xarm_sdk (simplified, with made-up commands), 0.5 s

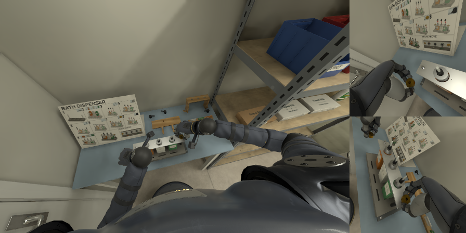R 397 -125 142, 0 1 -100, 72 69 1, 19, tips 15 31 124, 24 65 125, 6 65 125, -10 43 56, -22 42 51. L 335 148 143, 0 -1 -100, -53 -85 0, 19, tips 15 -30 124, 24 -65 125, 6 -63 125, -10 -42 56, -22 -42 51. Base. Camera 121 -17 763, 56 -13 -82, -23 -97 0
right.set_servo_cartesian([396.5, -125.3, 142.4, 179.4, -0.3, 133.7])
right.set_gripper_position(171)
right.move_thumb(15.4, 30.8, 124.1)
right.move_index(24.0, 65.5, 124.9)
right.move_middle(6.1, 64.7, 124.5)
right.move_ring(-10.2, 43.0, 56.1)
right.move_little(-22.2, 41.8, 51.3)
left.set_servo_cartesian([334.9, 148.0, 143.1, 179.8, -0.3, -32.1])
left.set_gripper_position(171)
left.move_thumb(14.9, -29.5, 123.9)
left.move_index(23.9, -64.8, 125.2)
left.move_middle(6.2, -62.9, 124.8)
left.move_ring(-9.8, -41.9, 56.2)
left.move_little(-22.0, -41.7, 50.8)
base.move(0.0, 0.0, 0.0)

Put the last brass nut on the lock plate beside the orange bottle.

right.set_servo_cartesian([395.9, -125.4, 142.9, 179.4, -0.3, 133.7])
right.set_gripper_position(42)
right.move_thumb(17.9, 45.0, 120.0)
right.move_index(22.2, 55.5, 121.9)
right.move_middle(6.1, 58.8, 122.4)
right.move_ring(-10.6, 42.5, 55.8)
right.move_little(-21.8, 41.9, 51.3)
left.set_servo_cartesian([389.6, 140.5, 166.1, 179.8, -0.1, -53.7])
left.set_gripper_position(38)
left.move_thumb(15.9, -41.5, 120.4)
left.move_index(22.9, -58.4, 123.6)
left.move_middle(5.6, -58.7, 122.8)
left.move_ring(-9.8, -42.8, 55.7)
left.move_little(-21.6, -41.7, 50.7)
base.move(0.0, -0.1, 0.0)
